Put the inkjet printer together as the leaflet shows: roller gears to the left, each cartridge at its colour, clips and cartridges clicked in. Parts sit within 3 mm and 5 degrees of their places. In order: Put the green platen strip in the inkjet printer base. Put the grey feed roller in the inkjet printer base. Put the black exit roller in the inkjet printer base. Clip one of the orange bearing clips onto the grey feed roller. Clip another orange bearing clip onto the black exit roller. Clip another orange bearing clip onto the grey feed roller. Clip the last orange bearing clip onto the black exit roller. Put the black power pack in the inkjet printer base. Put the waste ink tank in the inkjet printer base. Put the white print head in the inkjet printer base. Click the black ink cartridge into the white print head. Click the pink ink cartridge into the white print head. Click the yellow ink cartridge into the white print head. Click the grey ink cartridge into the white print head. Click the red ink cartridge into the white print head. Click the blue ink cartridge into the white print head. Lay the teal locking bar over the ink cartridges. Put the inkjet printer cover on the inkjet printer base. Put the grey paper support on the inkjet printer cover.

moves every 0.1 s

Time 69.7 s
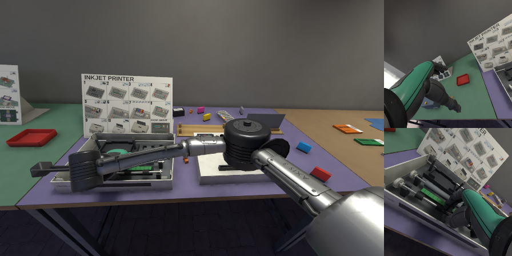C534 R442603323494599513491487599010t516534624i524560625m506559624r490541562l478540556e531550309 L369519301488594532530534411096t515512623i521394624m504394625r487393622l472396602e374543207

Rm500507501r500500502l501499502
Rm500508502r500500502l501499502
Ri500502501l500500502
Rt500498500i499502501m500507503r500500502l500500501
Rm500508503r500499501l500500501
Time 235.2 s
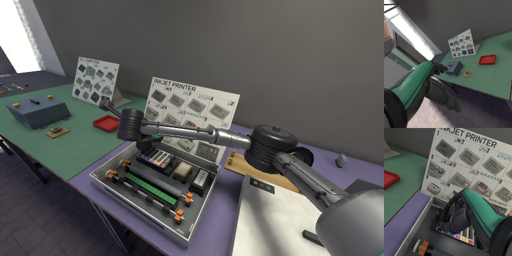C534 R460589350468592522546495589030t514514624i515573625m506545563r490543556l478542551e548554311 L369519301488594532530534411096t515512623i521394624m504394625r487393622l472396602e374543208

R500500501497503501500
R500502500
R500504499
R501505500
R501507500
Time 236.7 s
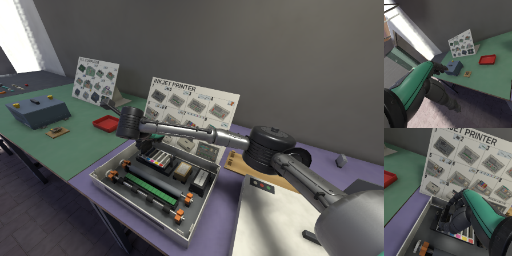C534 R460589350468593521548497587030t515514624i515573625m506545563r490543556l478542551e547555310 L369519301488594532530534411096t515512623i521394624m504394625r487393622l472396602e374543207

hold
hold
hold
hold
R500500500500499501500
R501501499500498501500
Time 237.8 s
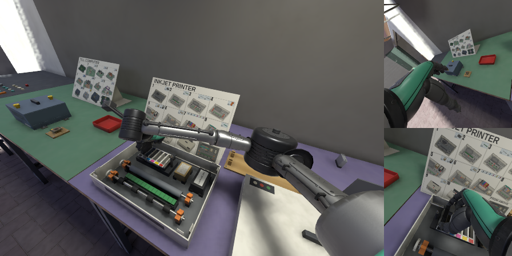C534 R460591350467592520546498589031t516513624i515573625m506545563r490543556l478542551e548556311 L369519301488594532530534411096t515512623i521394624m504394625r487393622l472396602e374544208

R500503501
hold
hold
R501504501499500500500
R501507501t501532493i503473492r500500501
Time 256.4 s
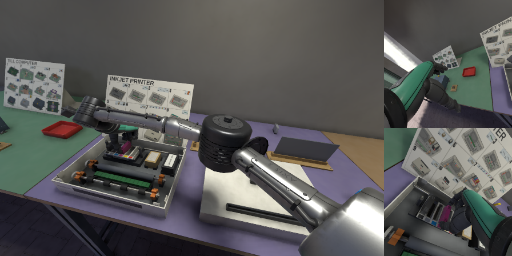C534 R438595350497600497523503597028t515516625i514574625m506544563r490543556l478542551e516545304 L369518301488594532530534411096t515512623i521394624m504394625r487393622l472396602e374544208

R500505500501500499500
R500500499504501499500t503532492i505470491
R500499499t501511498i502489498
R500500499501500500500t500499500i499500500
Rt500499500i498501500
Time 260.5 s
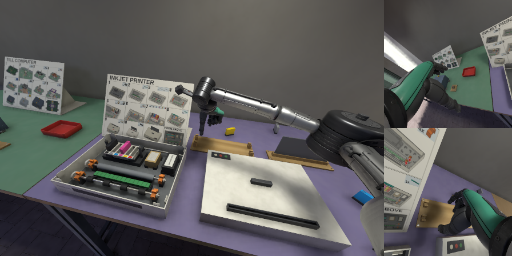C534 R521583372498600501556500583044t515506624i515587625m506544574r490541566l479539560e581541306 L369518300488594532530534411096t515512623i521394624m504394625r487393622l472396602e374543208

R540499529500520499500
R539499529500520500500e495498502
R539500530500519500500e492497503
R539501530500519499500
R538504530500519499500
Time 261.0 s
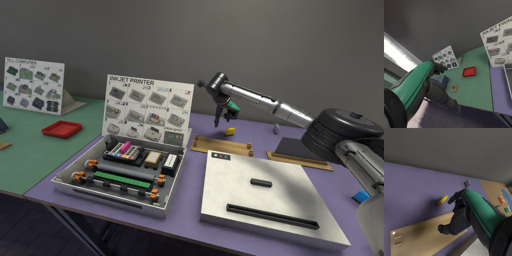C534 R539584386499600501579501561044t515506624i515587625m506544574r490541566l479539560e577541308 L369519301488594532530534411096t515512623i521394624m504394625r487393622l472396602e374543208

R537509529501519499500
R534513528501518500500
R523518519501513500500
R511518509501508499500
R503512502
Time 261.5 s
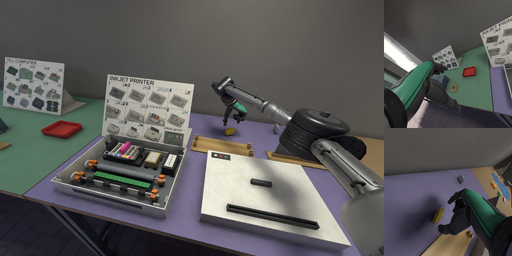C534 R556592399499600501594500535044t515506624i515587625m506544574r490541566l479539560e567543311 L369519301488594532530534411096t515512623i521394624m504394625r487393622l472396602e374543207

hold
hold
R500499500500500500500
hold
hold
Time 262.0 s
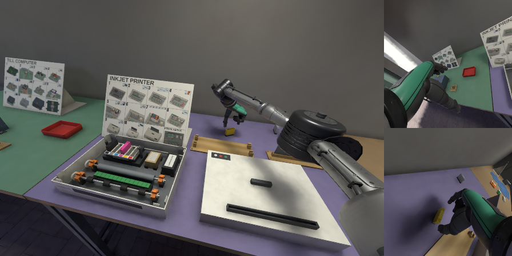C534 R556593399500600501594500534044t515506624i515587625m506544574r490541566l479539560e566544311 L369519301488594532530534411096t515512623i521394624m504394625r487393622l472396602e374544208

R499512500
R500524501500501501500
R500522500
R500511500
R500503500
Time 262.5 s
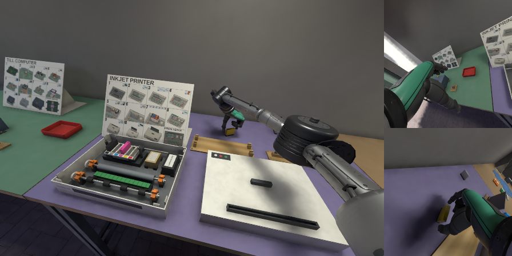C534 R556601399499600501594501533044t515506624i515587625m506544574r490541566l479539560e565547311 L369519301488594531530534411096t515512623i521394624m504394625r487393622l472396602e374543207

hold
hold
Rt500503500i500497500
Rt500505500i500495500
Rt500505500
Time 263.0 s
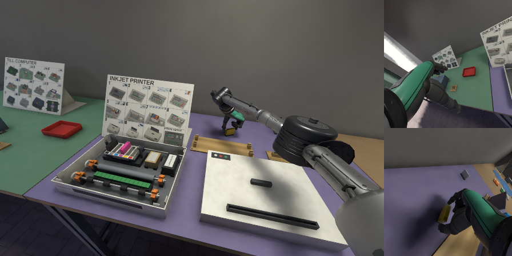C534 R556602399499600501594501533039t515510624i515583625m506544574r490541566l479539560e565547311 L369519301488594532530534411096t515512623i521394624m504394625r487393622l472396602e374543208

Rt500504500i500495500
Rt500504500i500495500
Ri500495500
Rt500503500i500495500
Rt500504500i500495500
Ri500499500
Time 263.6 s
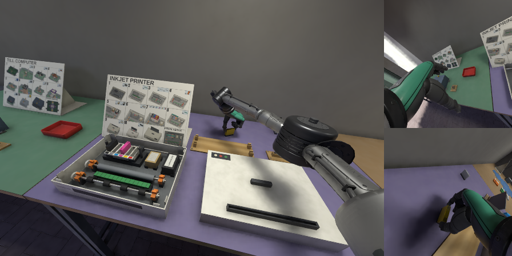C534 R556602399499600501594501533031t515514625i515577626m506544574r490541566l479539560e565547311 L369519301488594532530534411096t515512623i521394624m504394625r487393622l472396602e374544208

Rt500506499i500494499r500500499
Rt501513499i501487498m500500497r500500497l500500498
Rt501518497i502480496l501500497
Rm500500497r500500497
Rt501520497i502480496m500500497r500500497l501501497
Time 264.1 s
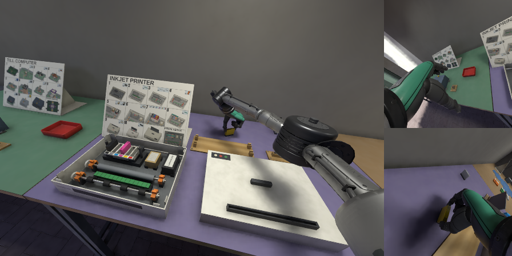C534 R556602399499600501594501533029t515516624i515575625m506544571r490541563l479539557e565547311 L369519301488594532530534411096t515512623i521394624m504394625r487393622l472396602e374543208

Rm500500497
Rm500500497r500500497l500500498
Rt501520496m500500497r500500497l500500498
R500495500
R500476499500497500500m500500497r500501497l500501498e508488500
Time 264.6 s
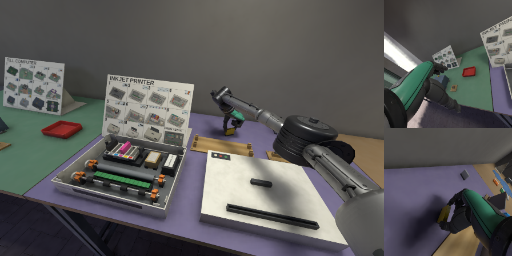C534 R556600399499600501594501534029t515516624i515575625m506544566r491541559l479540553e565547311 L369519301488594532530534411096t515512623i521394624m504394625r487393622l472396602e374543207

R498454499500493500500
R495442497500491500500m500500497l500501498
R489442494499490500500m500501498r499501499
R480447491499489500500
R472453487500489500500
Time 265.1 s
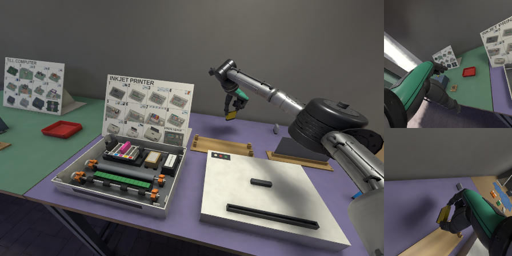C534 R549573397499600501587501550029t515516624i515575625m506545563r490542557l478541551e570537310 L369518301488594532530534411096t515512623i521394624m504394625r487393622l472396602e374543208

R463462483500489500500e499485500
R456471480499490500500e494488500
R450482478499490500500e489492502
R448490477499490500500
R447495477499489500500
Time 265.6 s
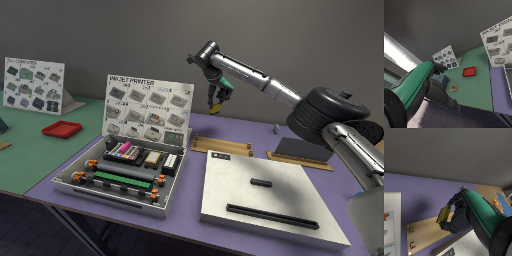C534 R525562386499600500576500565029t515516624i515575625m506545563r490542557l478541551e567531310 L369519301488594532530534411096t515512623i521394624m504394625r487393622l472396602e374544208

R448498476500489500500
R448499476500489500500
R447499476499489501500e478499503
R447499476499489500500e475497502
R447499476500489500500e472498502
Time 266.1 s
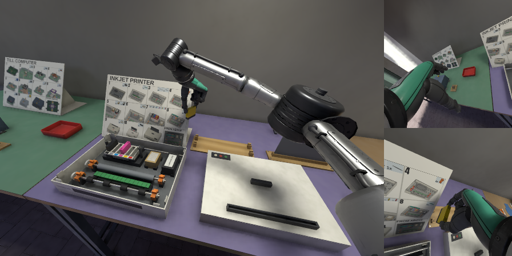C534 R498562373500600500562500579029t515516624i515575625m506545563r490542557l478541551e556531312 L369519301488594531530534411096t515512623i521394624m504394625r487393622l472396602e374544208

R447499476500489500500e472500500
R448499476499490501500e470500499
R448499476499490501500e466499498
R447499476500489500500e465498496
R447501476500489500500e466492493
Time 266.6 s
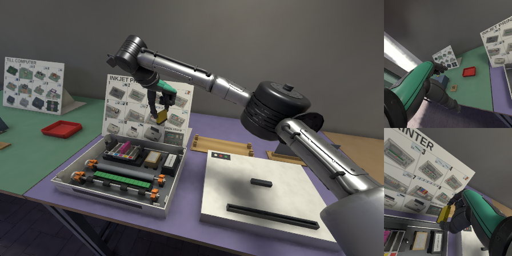C534 R471562361500600499546501589029t515516624i515575625m506545563r490542557l478541551e540530311 L369518301488594532530534411096t515512623i521394624m504394625r487393622l472396602e374543208

R448504477500489500500e466492491
R450509477500489500500e467499490
R452517478500489500500e468508490
R459529482500489501500e474514493
R468538486500490501500
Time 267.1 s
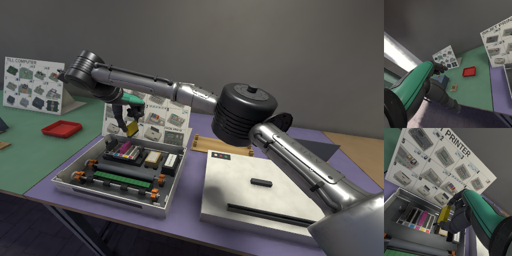C534 R448570351501600498530501596029t515516624i515575625m506545563r490542557l478541551e523530306 L369518301488594532531534411096t515512623i521394624m504394625r487393622l472396602e374543208

R482536492500492501500
R493528496500495500500
R499515499
hold
R500499500500500501500
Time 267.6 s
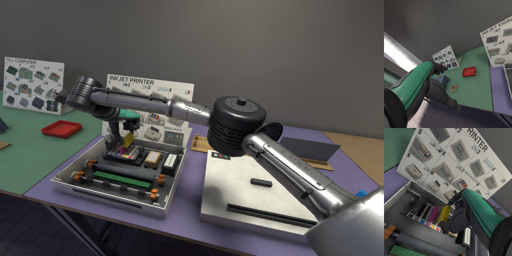C534 R443582348501600498522501598029t515516624i515575625m506545563r490542557l478541551e521536305 L369518301488594532530534411096t515512623i521394624m504394625r487393622l472396602e374543208

hold
R501499500
R501501499
R501503499
R500504499501500501500
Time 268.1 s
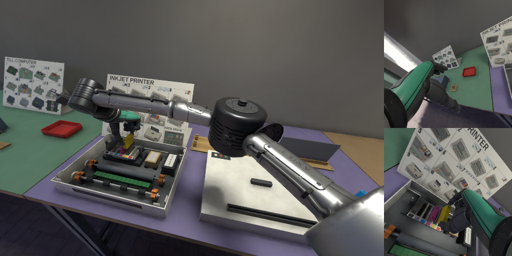C534 R443584348500600498522502598029t515516624i515575625m506545563r490542557l478541551e522537306 L369518301488594532530534411096t515512623i521394624m504394625r487393622l472396602e374543208

R500505500
R501505500
R501505500501499500500
R501504499
R501505499
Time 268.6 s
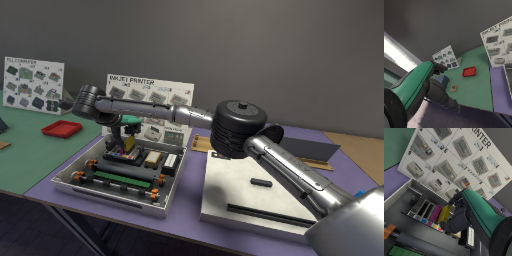C534 R443586348499600500521500598029t515516624i515575625m506545563r490542557l478541551e523539306 L369518301488594532530534411096t515512623i521394624m504394625r487393622l472396602e374543208

R500505499
R500505500
R500504500
R500504500t500519496r500501499l500501500
R500504500
